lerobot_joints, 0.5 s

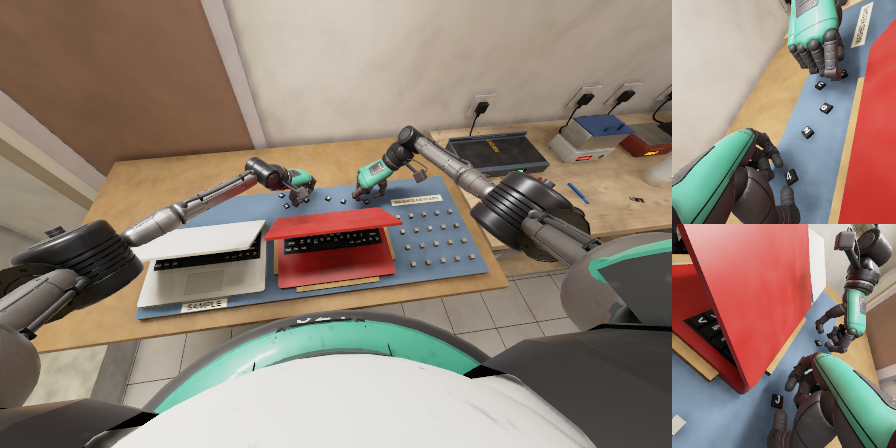R joints 51 21 -51 39 89 -76 -98, 521 -164 878, 0 0 -100, -14 99 0, 14, tips 18 26 106, 17 68 107, 6 43 74, -10 40 66, -21 39 59. L joints 50 24 -74 68 54 -39 4, 545 40 879, 0 0 -100, -76 65 0, 14, tips 17 -27 107, 17 -68 108, 6 -44 74, -10 -40 66, -21 -39 60. Torso joints 420. Base. Head -7 58. Camera 72 -8 1465, 53 -6 -85, -11 -99 0
{"right_j1.pos": 50.8, "right_j2.pos": 20.8, "right_j3.pos": -51.5, "right_j4.pos": 39.0, "right_j5.pos": 88.9, "right_j6.pos": -75.7, "right_j7.pos": -97.6, "right_grip.pos": 15, "right_thumb_x.pos": 17.5, "right_thumb_y.pos": 26.1, "right_thumb_z.pos": 106.2, "right_index_x.pos": 17.4, "right_index_y.pos": 67.7, "right_index_z.pos": 107.3, "right_middle_x.pos": 6.5, "right_middle_y.pos": 43.4, "right_middle_z.pos": 73.7, "right_ring_x.pos": -10.0, "right_ring_y.pos": 40.2, "right_ring_z.pos": 65.9, "right_little_x.pos": -21.3, "right_little_y.pos": 39.2, "right_little_z.pos": 59.4, "left_j1.pos": 50.3, "left_j2.pos": 24.2, "left_j3.pos": -73.7, "left_j4.pos": 68.4, "left_j5.pos": 53.8, "left_j6.pos": -38.7, "left_j7.pos": 4.5, "left_grip.pos": 14, "left_thumb_x.pos": 16.9, "left_thumb_y.pos": -26.7, "left_thumb_z.pos": 106.6, "left_index_x.pos": 17.3, "left_index_y.pos": -67.6, "left_index_z.pos": 107.6, "left_middle_x.pos": 6.4, "left_middle_y.pos": -43.6, "left_middle_z.pos": 74.3, "left_ring_x.pos": -9.8, "left_ring_y.pos": -40.1, "left_ring_z.pos": 65.9, "left_little_x.pos": -21.4, "left_little_y.pos": -39.3, "left_little_z.pos": 59.5, "t1.pos": 419.6, "forward.pos": 0.0, "left.pos": 0.0, "turn_left.pos": 0.0, "pan.pos": -6.5, "tilt.pos": 57.5}

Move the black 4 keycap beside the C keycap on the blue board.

{"right_j1.pos": 51.4, "right_j2.pos": 18.2, "right_j3.pos": -51.6, "right_j4.pos": 34.4, "right_j5.pos": 88.6, "right_j6.pos": -75.2, "right_j7.pos": -101.4, "right_grip.pos": 12, "right_thumb_x.pos": 17.5, "right_thumb_y.pos": 27.2, "right_thumb_z.pos": 106.2, "right_index_x.pos": 16.4, "right_index_y.pos": 67.7, "right_index_z.pos": 107.3, "right_middle_x.pos": 6.5, "right_middle_y.pos": 43.4, "right_middle_z.pos": 74.7, "right_ring_x.pos": -10.0, "right_ring_y.pos": 40.2, "right_ring_z.pos": 66.9, "right_little_x.pos": -20.3, "right_little_y.pos": 39.2, "right_little_z.pos": 59.4, "left_j1.pos": 49.7, "left_j2.pos": 21.4, "left_j3.pos": -73.8, "left_j4.pos": 63.6, "left_j5.pos": 53.8, "left_j6.pos": -36.7, "left_j7.pos": 3.4, "left_grip.pos": 11, "left_thumb_x.pos": 17.9, "left_thumb_y.pos": -28.8, "left_thumb_z.pos": 106.6, "left_index_x.pos": 17.3, "left_index_y.pos": -65.6, "left_index_z.pos": 107.6, "left_middle_x.pos": 5.4, "left_middle_y.pos": -43.6, "left_middle_z.pos": 74.3, "left_ring_x.pos": -9.9, "left_ring_y.pos": -40.2, "left_ring_z.pos": 65.4, "left_little_x.pos": -21.0, "left_little_y.pos": -39.3, "left_little_z.pos": 58.9, "t1.pos": 419.6, "forward.pos": -0.1, "left.pos": 0.0, "turn_left.pos": 0.0, "pan.pos": -6.4, "tilt.pos": 57.5}
